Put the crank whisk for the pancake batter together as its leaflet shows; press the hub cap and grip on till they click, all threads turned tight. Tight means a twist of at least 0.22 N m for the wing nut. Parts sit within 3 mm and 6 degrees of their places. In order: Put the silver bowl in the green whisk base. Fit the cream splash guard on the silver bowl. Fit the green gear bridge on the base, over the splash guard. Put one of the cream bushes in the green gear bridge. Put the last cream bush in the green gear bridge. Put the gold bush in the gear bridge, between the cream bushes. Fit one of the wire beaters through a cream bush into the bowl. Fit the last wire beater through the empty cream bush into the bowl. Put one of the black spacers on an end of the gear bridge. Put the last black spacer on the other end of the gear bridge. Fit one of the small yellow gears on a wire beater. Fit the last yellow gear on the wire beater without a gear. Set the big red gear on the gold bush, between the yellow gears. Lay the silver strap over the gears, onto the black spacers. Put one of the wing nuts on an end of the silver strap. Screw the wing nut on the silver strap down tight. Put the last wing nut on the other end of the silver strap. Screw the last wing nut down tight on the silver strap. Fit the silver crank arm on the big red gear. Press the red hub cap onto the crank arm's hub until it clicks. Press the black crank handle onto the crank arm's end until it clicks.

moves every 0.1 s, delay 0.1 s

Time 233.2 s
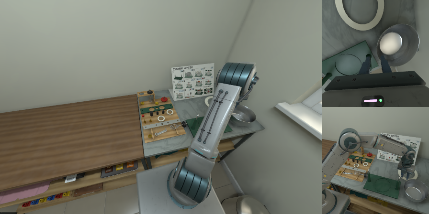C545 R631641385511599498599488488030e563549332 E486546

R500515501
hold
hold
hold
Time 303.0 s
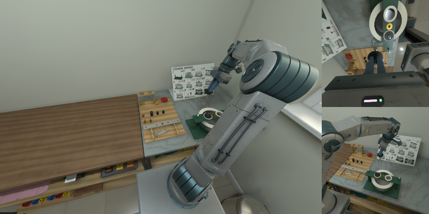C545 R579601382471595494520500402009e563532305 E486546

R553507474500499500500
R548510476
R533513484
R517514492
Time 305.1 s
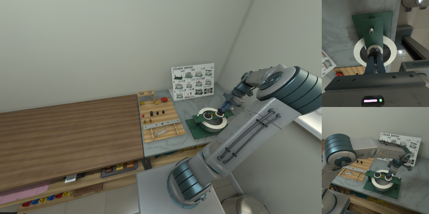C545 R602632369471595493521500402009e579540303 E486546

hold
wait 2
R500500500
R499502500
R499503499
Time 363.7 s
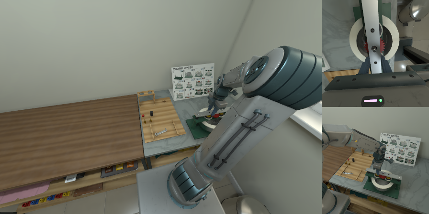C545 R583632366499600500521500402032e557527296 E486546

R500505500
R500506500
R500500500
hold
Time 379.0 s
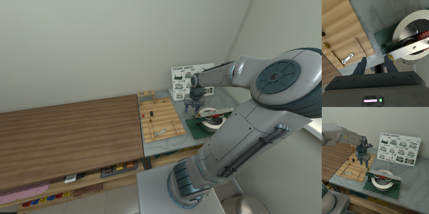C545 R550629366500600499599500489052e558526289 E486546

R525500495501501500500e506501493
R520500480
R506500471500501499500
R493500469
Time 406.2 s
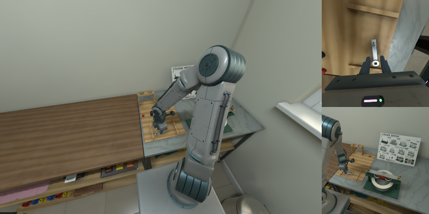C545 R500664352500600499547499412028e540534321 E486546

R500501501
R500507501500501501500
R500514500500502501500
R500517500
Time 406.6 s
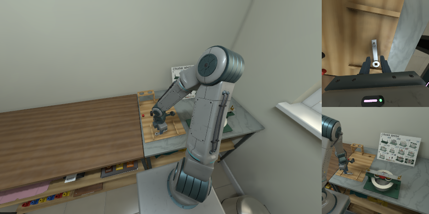C545 R500665352500600499546500411028e540534322 E486546

R500514500
R500508500
R501503500501500500480
R500500500
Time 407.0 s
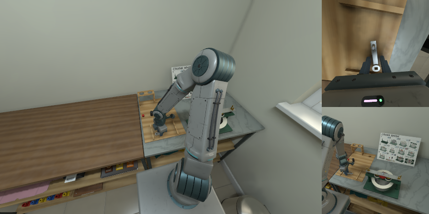C545 R500671352500600499545500411028e537537327 E486546

hold
hold
R501498500
R500488500
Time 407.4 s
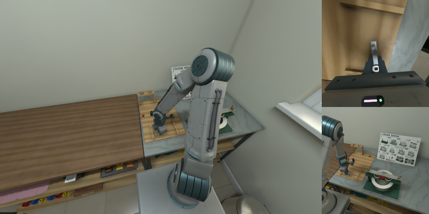C545 R500671352500600500545500411015e537537327 E486546

R501477500e511490483
R503464501500501500500e515484471
R508455502499503500500e514481460
R515449503499503500500e511479449
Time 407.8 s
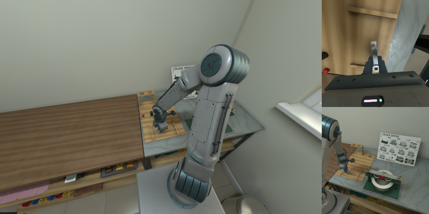C545 R500660352500600500544500410015e540533319 E486546

R523448504500503500500e505479444
R532451506500504500500
R539456507499504500500e482484449
R544462508499503500500e467488456
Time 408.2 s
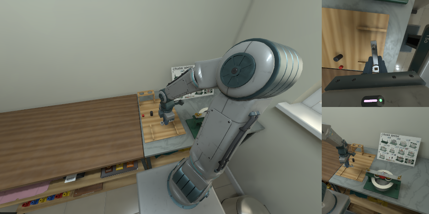C545 R509641354499600501540501408015e542524297 E486546

R548465509499503499500
R552469510500504499500
R555473510500504500500
R557477510500504500500
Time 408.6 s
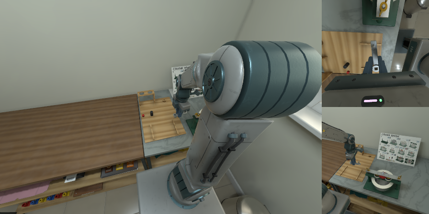C545 R531625358499600500535500406015e529520283 E486546

R557480511500503499500
R558483511500503499500
R559486511500504500500e538504506
R560490511500504500500e544507506
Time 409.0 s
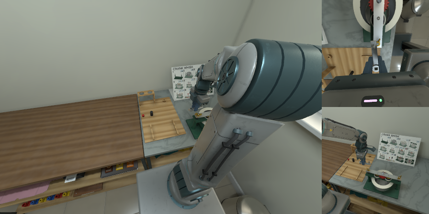C545 R555617361499600500530500405015e535520284 E486546

R561493511500504499500e545509507
R560497511500504499500e544512509
R559501511500504499500e543514510
R556509511500503500500e541517511
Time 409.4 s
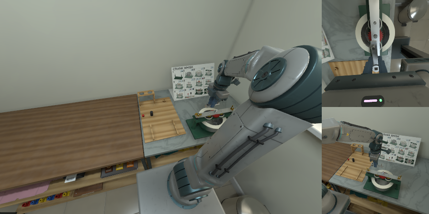C545 R580615365499600500525500403015e554524287 E486546

R549515510500503500500e538518512
R532520506e527514509
R515520503501501499500e515509506
R503513501e506504503
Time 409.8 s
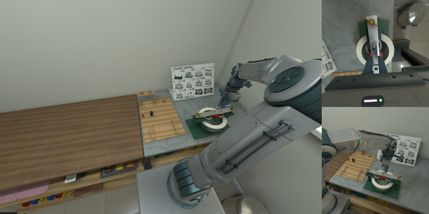C545 R597622368498600499521500402015e569531291 E486546

hold
hold
hold
R499501500
R499503500499500499500
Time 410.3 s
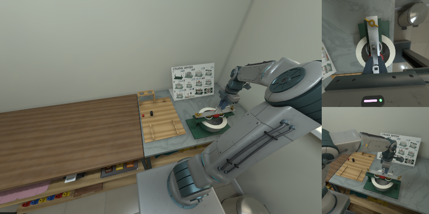C545 R598624369499600500521500402015e571532292 E486546

R500505500
R500506500
R500505500
R499505500
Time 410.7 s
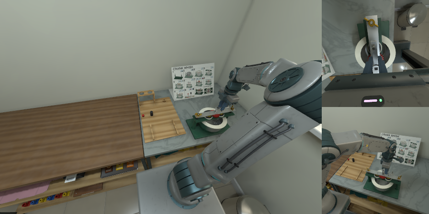C545 R598626368500600499521499402015e571532293 E486546

R499505500
R500505500
R500504500
R500505500
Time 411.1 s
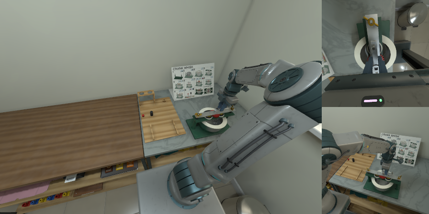C545 R598628368500600499521499402015e572533293 E486546

R500505500
R500506500
R500505499
R500505499
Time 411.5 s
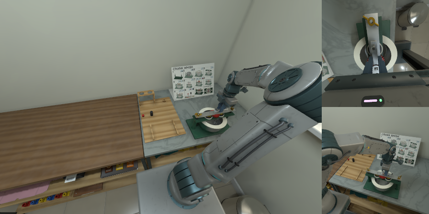C545 R598630369500600499521499402015e573533294 E486546

R500504500
hold
hold
R500500500500500500511
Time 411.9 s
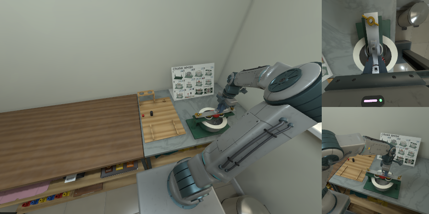C545 R598632369500600499521499402015e573534294 E486546

hold
hold
hold
R500499500
R499489500
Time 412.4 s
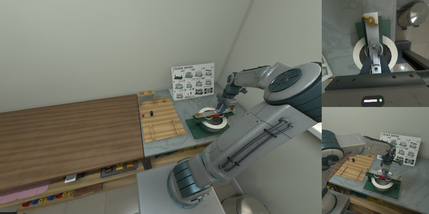C545 R598632369500600499521499402026e573534294 E486546

R497478500
R482473503
R463476506500501500507e478488496
R448486509e477489500
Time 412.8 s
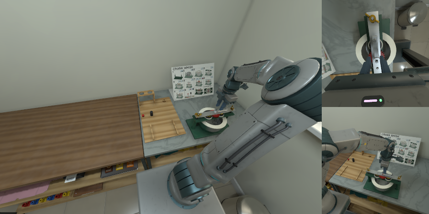C545 R593623369500600499521499402026e569531293 E486546

R441496509e478491504
R439505510e480494508
R438510511500501501500e483497510
R439513510e487499513
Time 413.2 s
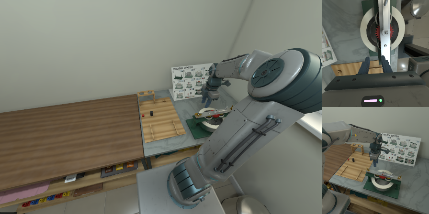C545 R569622374500600499520499402033e560528294 E486546

R440514510e489501515
R440515510e491502519
R440516510e492505522
R440517509501501500500e492506525
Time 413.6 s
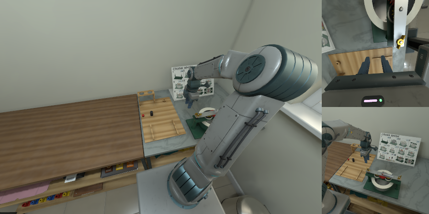C545 R547627378500600499519499402033e555528301 E486546

R441519509
R441520509
R441521510
R442521510e484516535
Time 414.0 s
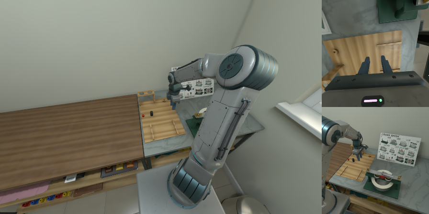C545 R519637383501600500519499402033e551531313 E486546

R442521510500501501500e482518536
R442522509e478519536
R442523509e473520535
R443525509e469522533
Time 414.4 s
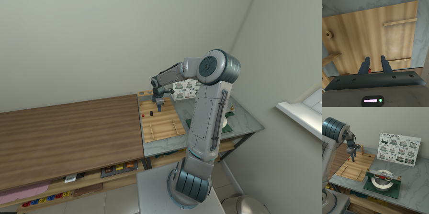C545 R495646387500600499518499402033e543538328 E486546

R444526509e467524532
R447527509501501500500e466526529
R452528508e467526525
R467526505e476522519
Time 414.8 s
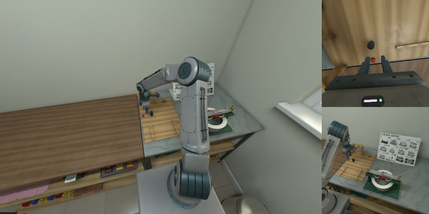C545 R473657391501600499517499401033e529548341 E486546

R482521503
R495512501
R499504500
R500500500
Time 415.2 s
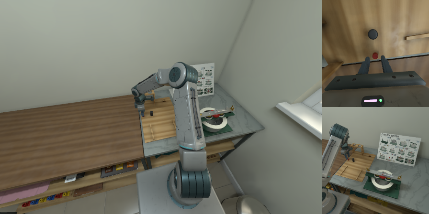C545 R465664392501600500517500401033e522555347 E486546

hold
R501501500
R501507500
R500513500
R500516500
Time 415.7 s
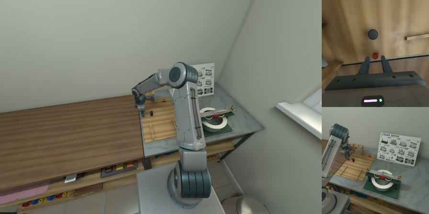C545 R466665392500600500517500401033e522556348 E486546

R500514500
R500508500
R500503500500499500478
hold
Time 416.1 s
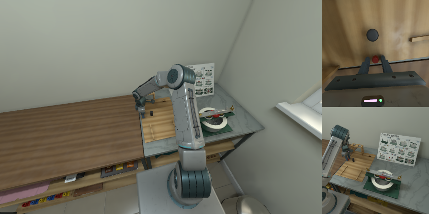C545 R466671392501600500517500401033e520558350 E486546

hold
hold
R500499500
R500490500
R502479500
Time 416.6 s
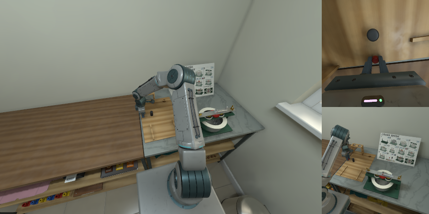C545 R466671392501600500518500402019e520558350 E486546

R512469498
R525466495e524478482
R539466493e532475478
R549469491
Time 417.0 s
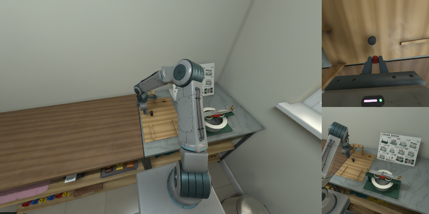C545 R470660391500600500518500402019e526551344 E486546

R553472490
R555474490499499500500
R555476490e530480468
R556478490e528482467
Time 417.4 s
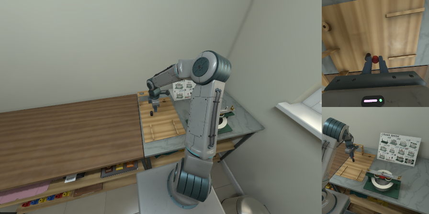C545 R494646387500600500518500402019e539540331 E486546

R557479490e524483465
R557479490e520484465
R557480489e516486466
R557481489500499499500e513488467
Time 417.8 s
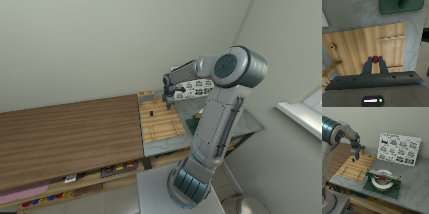C545 R518637382500600500518500402019e549533317 E486546

R557482490
R558483490
R558484489499500500500
R558484489e509496477
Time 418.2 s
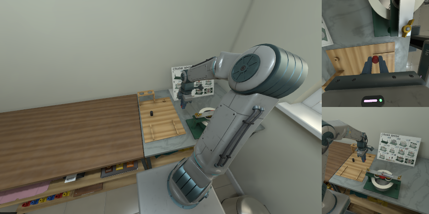C545 R538631378500600500519500402019e553528303 E486546

R558484490500499500500e510498480
R559485490e510499483
R559487489e511500487
R559488489e514502489
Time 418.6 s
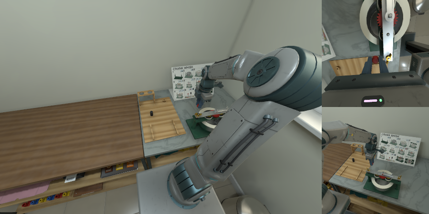C545 R566623372499600500521500402019e557527294 E486546

R557491490e517504492
R553495491e518506494
R538503493499499499500
R521510496
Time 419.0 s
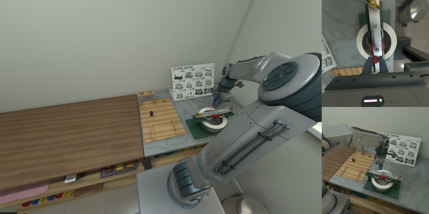C545 R588620368499600500521500402019e564528290 E486546

R507509499
hold
hold
hold
hold
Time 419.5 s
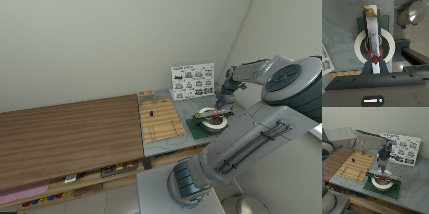C545 R592623367500600499521499402019e567530291 E486546

R499502500501500500500
R499505500
R499506499
R500506500
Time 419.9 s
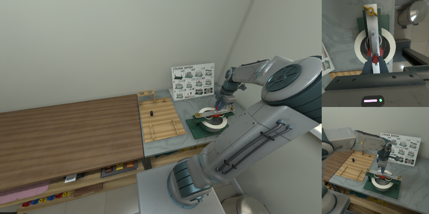C545 R591625367500600500521500402019e567530291 E486546

R500505500
R500505500
R500505500
R500506500
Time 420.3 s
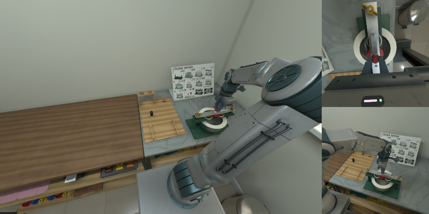C545 R591627367500600500521500402019e567530291 E486546

R500506500
R500507500
R500507500
hold
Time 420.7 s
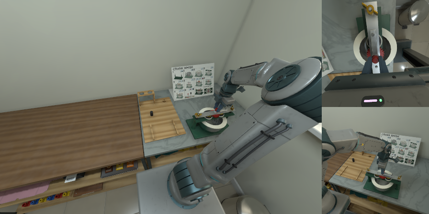C545 R591628367500600500521500402019e568530292 E486546

hold
R500501500499500501500
R500497500
R499496500499500501500
R499496499
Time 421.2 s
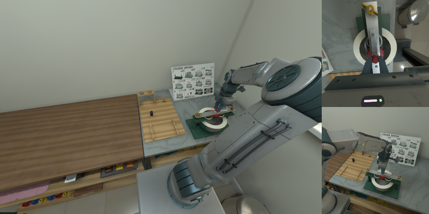C545 R591627367499600499521499402019e568531292 E486546

hold
hold
R500501500
R500502500
R500502500
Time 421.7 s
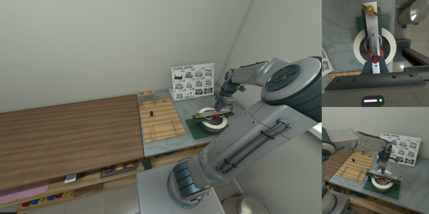C545 R591627367499600499521499402019e568530292 E486546

R500502500
hold
R500500500501500499511
hold
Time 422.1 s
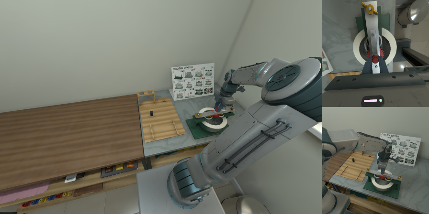C545 R591628367499600499521499402019e568531292 E486546

R499500500500500500500
hold
R500499500
R498490500e498498496
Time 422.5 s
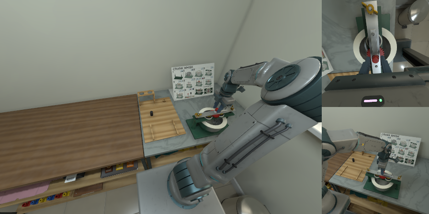C545 R591628367499600500521500402030e568531292 E486546

R492481502e492495495
R473484506e485493499
R454494511500501500507e481493505
R442503514e482495509
